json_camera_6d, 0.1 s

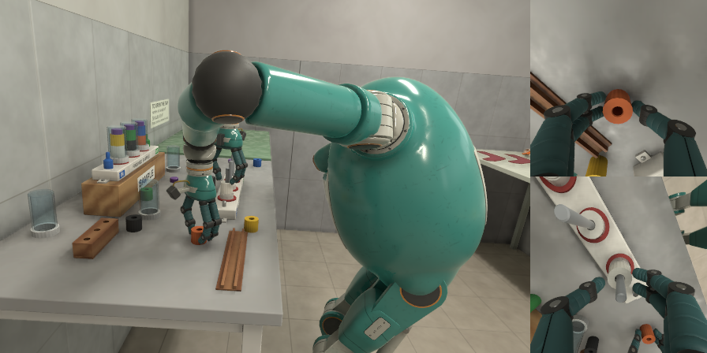R -114 1 1004, -6 96 27, 88 18 -44, 38, tips 0 -28 145, 12 27 147, -12 27 146. L -158 133 805, -7 96 28, -73 -24 64, 35, tips 0 26 145, 12 -26 147, -12 -25 146. Base. Camera 386, 7 -96 -28
{"right": {"position": [-0.114, 0.001, 1.004], "rotation": [0.469, -0.213, 0.857, 0.881, 0.181, -0.437], "gripper": 0.038, "thumb": [0.000, -0.028, 0.145], "index": [0.012, 0.027, 0.147], "middle": [-0.012, 0.027, 0.146]}, "left": {"position": [-0.158, 0.133, 0.805], "rotation": [-0.677, 0.164, -0.717, -0.733, -0.237, 0.638], "gripper": 0.035, "thumb": [0.000, 0.026, 0.145], "index": [0.012, -0.026, 0.147], "middle": [-0.012, -0.025, 0.146]}, "base": [0.000, 0.000, 0.000]}

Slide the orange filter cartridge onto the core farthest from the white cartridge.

{"right": {"position": [-0.110, -0.042, 1.000], "rotation": [0.468, -0.214, 0.857, 0.881, 0.181, -0.436], "gripper": 0.054, "thumb": [0.000, -0.036, 0.145], "index": [0.012, 0.035, 0.147], "middle": [-0.012, 0.035, 0.146]}, "left": {"position": [-0.157, 0.133, 0.805], "rotation": [-0.677, 0.164, -0.718, -0.733, -0.237, 0.637], "gripper": 0.027, "thumb": [0.000, 0.022, 0.145], "index": [0.012, -0.021, 0.147], "middle": [-0.012, -0.020, 0.146]}, "base": [0.000, 0.000, 0.000]}
